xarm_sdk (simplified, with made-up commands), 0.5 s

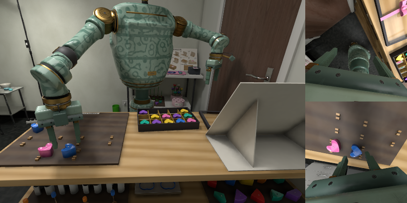R 500 -486 65, 1 1 -100, -1 100 1, 53. L 353 286 149, 0 -1 -100, 35 -94 1, 110. Base. Camera 985 -451 366, -82 45 -37, 47 88 2
right.set_servo_cartesian([500.2, -485.8, 64.7, 179.7, 0.4, -179.3])
right.set_gripper_position(406)
left.set_servo_cartesian([353.1, 285.8, 148.6, 179.7, 0.3, 20.6])
left.set_gripper_position(850)
base.move(0.0, 0.0, 0.0)

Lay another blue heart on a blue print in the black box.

right.set_servo_cartesian([501.1, -485.9, 44.1, 179.6, 0.3, -179.7])
left.set_servo_cartesian([353.2, 285.9, 148.5, 179.7, 0.3, 20.6])
